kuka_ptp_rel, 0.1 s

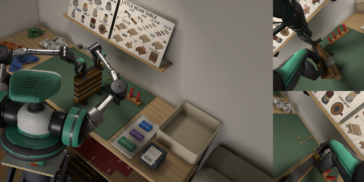R joints 118 33 -93 78 77 -75 49, 650 -130 1082, 0 0 -100, 100 -2 0, 20, tips 13 30 124, 24 65 125, 6 65 125, -10 41 59, -21 40 53. L joints 130 22 -101 96 91 -64 50, 518 -59 1083, 0 1 -100, -89 46 0, 21, tips 17 -30 124, 24 -65 126, 6 -66 125, -9 -40 59, -21 -40 53. Torso joints 214. Base. Camera -799 -521 2232, 74 5 -67, 19 -97 14

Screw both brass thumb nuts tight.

R: PTP_REL {A1 0.46, A2 -3.82, A3 -1.08, A4 -3.59, A5 -1.09, A6 -5.73, A7 9.51}
R: GRIP(5.3)
R: SET_ring({ring_x 0.1, ring_y 0.6, ring_z -1.4})
R: SET_little({little_x -0.5, little_y 1.0, little_z -1.7})
L: PTP_REL {A1 -3.35, A2 0.39, A3 3.00, A4 -2.92, A5 5.55, A6 -0.15, A7 -15.33}
L: GRIP(5.4)
L: SET_thumb({thumb_x 0.0, thumb_y 3.7, thumb_z 0.9})
L: SET_index({index_x -0.1, index_y -2.1, index_z 0.1})
L: SET_middle({middle_x -0.1, middle_y -1.4, middle_z 0.3})
